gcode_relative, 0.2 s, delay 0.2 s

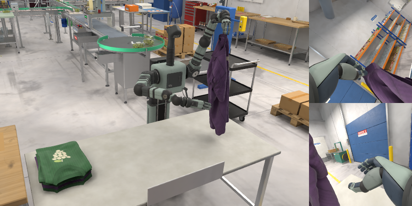R 629 -80 1152, -17 89 -42, 95 26 17, 47, tips 12 9 105, 17 69 106, 3 69 105, -11 70 102. L 509 113 1570, 47 -32 -82, -68 47 -57, 0, tips 9 -39 104, 17 -32 101, 8 -48 108, -10 -38 102. Base. Camera 1874 -1167 1925, -79 44 -43, 48 88 2

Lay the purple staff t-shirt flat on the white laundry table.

T1 G91 G1 X-5.0 Y27.0 Z2.3 A1.3 B2.6 C1.1 S33.7
T1 M100 (thumb) -0.4 -1.9 0.4
T1 M100 (index) 0.0 -1.2 0.2
T1 M100 (middle) 0.0 -1.1 0.1
T2 G91 G1 X0.1 Y0.6 Z0.0
